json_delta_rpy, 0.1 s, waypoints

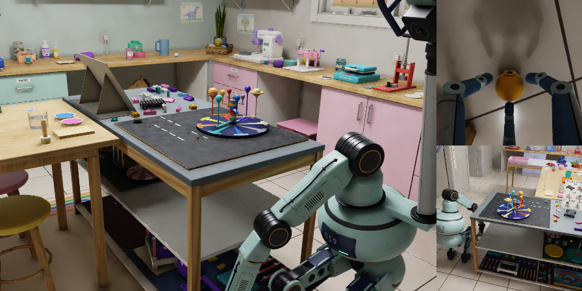R 346 -148 38, -11 5 -99, 80 60 -6, 66, tips 0 -41 147, 36 20 147, -35 21 146. Base. Camera 1121 776 1331, -55 -76 -34, -81 58 2

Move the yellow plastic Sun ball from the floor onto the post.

{"arm": {"position": {"x": -1.2, "y": 1.5, "z": -7.0}, "rotation": {"roll": -0.2, "pitch": 0.5, "yaw": 0.0}, "thumb": {"thumb_x": 0.0, "thumb_y": 0.9, "thumb_z": 0.0}, "index": {"index_x": 0.2, "index_y": -0.4, "index_z": -0.1}, "middle": {"middle_x": 0.8, "middle_y": -0.6, "middle_z": 0.4}}, "base": {"forward": -0.1, "left": 0.0, "turn_left": 0.0}}
